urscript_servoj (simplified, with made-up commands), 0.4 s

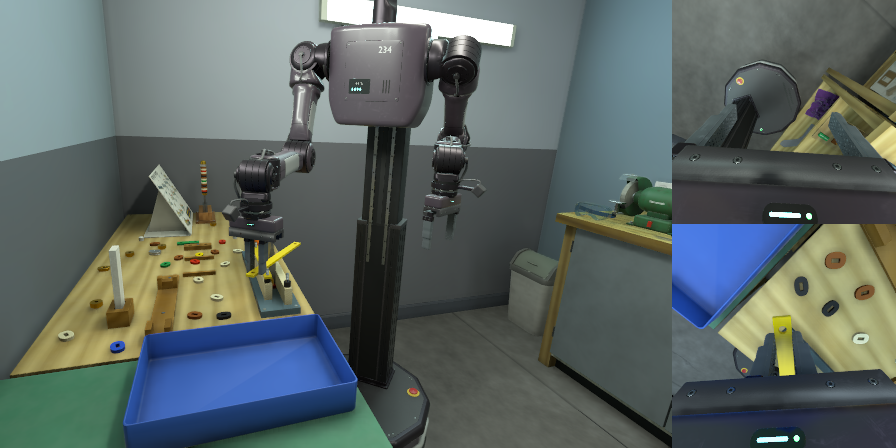R joints 17 -4 -12 74 -7 -91 15, 529 -116 928, 0 0 -100, 8 -100 0, 19. L joints -47 -3 2 135 7 -88 59, 222 241 970, 0 0 -100, 93 -36 0, 110. Torso joints 930. Base. Camera 1208 342 1252, -90 -36 -26, -38 92 5
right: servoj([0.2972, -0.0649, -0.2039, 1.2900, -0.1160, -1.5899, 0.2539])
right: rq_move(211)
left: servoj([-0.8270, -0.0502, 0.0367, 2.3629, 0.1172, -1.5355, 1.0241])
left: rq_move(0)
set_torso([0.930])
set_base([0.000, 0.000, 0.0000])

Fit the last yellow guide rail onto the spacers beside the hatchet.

right: servoj([0.2001, -0.0581, -0.2852, 1.3549, -0.2295, -1.5561, 0.1393])
right: rq_move(255)
left: servoj([-0.8291, -0.0509, 0.0369, 2.3641, 0.1171, -1.5343, 1.0236])
set_base([0.000, 0.000, 0.0003])
